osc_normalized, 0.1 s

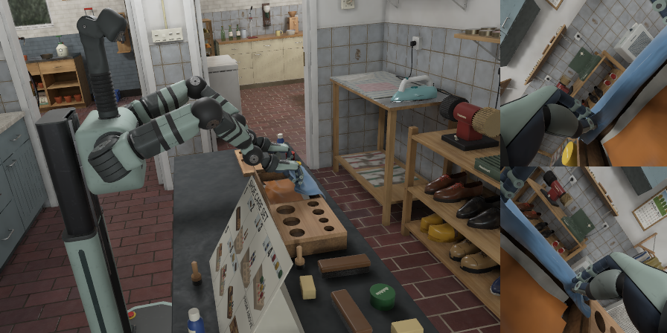R 652 -53 100, 36 -1 -93, 93 -3 36, 0, tips 14 36 105, 19 45 106, 2 40 104, -10 38 102. L 668 118 96, 36 -1 -93, -93 3 -36, 0, tips 13 -31 105, 18 -42 105, 3 -40 105, -11 -38 102. Base. Camera 292 -1324 728, 14 91 -39, 98 -18 -8

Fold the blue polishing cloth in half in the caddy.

[-0.021, 0.002, -0.022, 0.002, 0.017, 0.001, 1.00, 0.000, 0.000, 0.000, 0.000, 0.000, 0.000, 0.000, 0.000, 0.000, 0.000, 0.000, 0.000, -0.026, 0.000, -0.019, -0.002, 0.022, -0.001, 1.00, 0.000, 0.000, 0.000, 0.000, 0.000, 0.000, 0.000, 0.000, 0.000, 0.000, 0.000, 0.000, 0.000, 0.000, 0.000]
